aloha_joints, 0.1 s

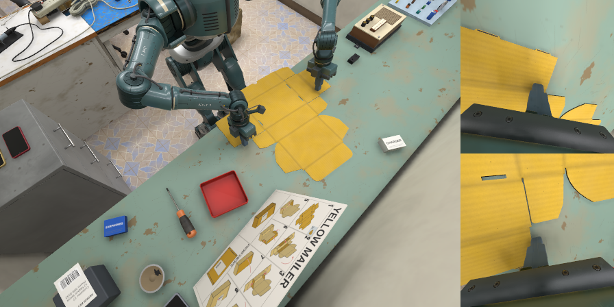R joints 99 48 -115 107 76 -64 -23, 494 -224 814, 26 -2 -96, 96 -6 26, 0. L joints 81 47 -90 101 -110 74 -36, 519 204 818, 27 -2 -96, 96 -5 27, 0. Torso joints 312. Base. Camera 744 -514 1576, -30 26 -92, 67 74 -2
[1.410, 0.814, -1.575, 1.760, -1.918, 1.298, -0.633, 0.00, 1.723, 0.843, -1.999, 1.864, 1.318, -1.124, -0.407, 0.00, 0.312, 0.000, 0.000, 0.000]

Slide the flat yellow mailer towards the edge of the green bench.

[1.401, 0.867, -1.575, 1.867, -1.910, 1.341, -0.548, 0.00, 1.726, 0.860, -1.994, 1.892, 1.355, -1.137, -0.457, 0.00, 0.312, 0.000, 0.000, 0.000]
